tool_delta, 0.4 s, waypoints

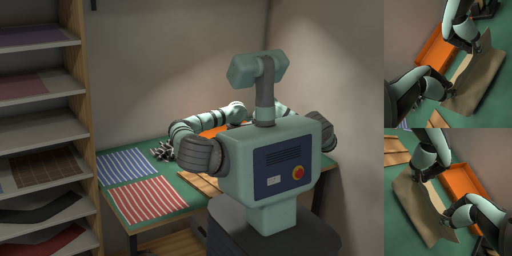R 289 909 1727, 17 97 -19, -68 25 69, 0, tips 13 33 105, 18 41 105, 4 38 106. L 198 909 1672, 6 98 -21, 25 -22 -94, 0, tips 12 -33 105, 19 -41 105, 4 -37 105. Base. Camera 1013, 1 44 90, 100 -2 0

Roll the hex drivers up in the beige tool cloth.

R495515506504498501500t504529486i497481490m500490494 L495484507495500499500t504472486i496520490m501509494
